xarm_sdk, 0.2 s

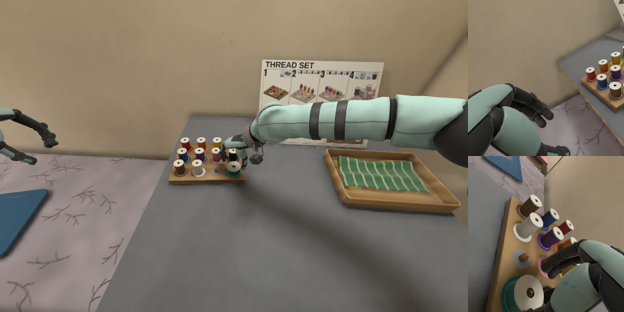R 610 2 65, 5 1 -100, 53 85 3, 54, tips 13 6 104, 18 72 105, 3 72 105. L 477 367 231, 0 -33 -94, -100 -3 1, 36, tips 13 -15 104, 18 -64 105, 3 -64 105. Base. Head 0 28. Camera 224 1 455, 73 0 -69, 0 -100 0
right.set_servo_cartesian([610.5, 2.2, 64.6, 178.4, 2.1, 148.0])
right.set_gripper_position(565)
right.move_thumb(12.8, 6.0, 104.4)
right.move_index(17.7, 72.1, 105.4)
right.move_middle(3.5, 72.2, 105.3)
left.set_servo_cartesian([477.4, 367.1, 231.2, 179.5, -19.2, -88.0])
left.set_gripper_position(382)
left.move_thumb(12.8, -14.8, 104.5)
left.move_index(18.2, -63.6, 105.2)
left.move_middle(3.2, -63.7, 105.3)
base.move(0.0, 0.0, 0.0)
head.move(0.0, 28.0)

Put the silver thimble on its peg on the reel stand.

right.set_servo_cartesian([609.8, 1.5, 81.6, 178.5, 2.0, 147.8])
right.set_gripper_position(567)
right.move_thumb(12.9, 5.4, 104.4)
right.move_index(17.7, 71.9, 105.3)
right.move_middle(3.5, 72.1, 105.3)
left.set_servo_cartesian([477.5, 367.1, 231.1, 179.6, -19.2, -88.0])
left.set_gripper_position(388)
left.move_thumb(13.0, -15.5, 104.5)
left.move_middle(3.3, -64.4, 105.4)
base.move(0.1, 0.0, 0.0)
